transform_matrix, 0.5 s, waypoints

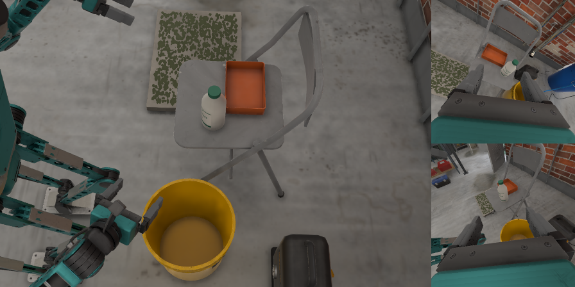R 430 -115 835, 35 81 -46, 92 -40 -1, 94. L 348 415 860, 84 1 -55, 17 -95 25, 80. Camera 599 -463 1807, 0 45 -89, 100 3 2
right matrix: 0.197 0.917 0.348 0.430 0.420 -0.400 0.815 -0.115 0.886 -0.014 -0.464 0.835; gripper: 0.094
left matrix: 0.521 0.170 0.837 0.348 0.302 -0.953 0.005 0.415 0.798 0.250 -0.548 0.860; gripper: 0.080

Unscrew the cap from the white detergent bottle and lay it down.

left matrix: 0.645 -0.335 0.687 0.407 -0.464 -0.886 0.003 0.387 0.608 -0.321 -0.727 0.817; gripper: 0.062
